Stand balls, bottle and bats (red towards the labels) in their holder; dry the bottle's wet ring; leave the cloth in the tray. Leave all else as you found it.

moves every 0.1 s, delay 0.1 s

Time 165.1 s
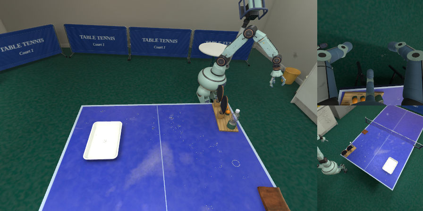C540 R792729609528593478483482403084t500450647i543525647m457525647e714626667

B501504500
B501502498
B504503493
B508507485
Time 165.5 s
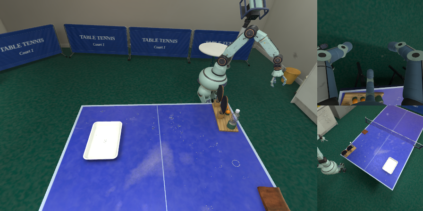C540 R794729610528593478482482403084t500450647i543525647m457525647e716626668

B512512477
B516516469
B521519462
B524522455
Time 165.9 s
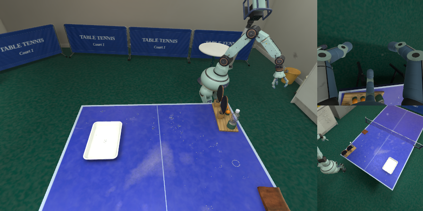C540 R794728602527593476476482405084t500450647i543525647m457525647e721626665

B527525449
B531527443
B534530438
B536531434
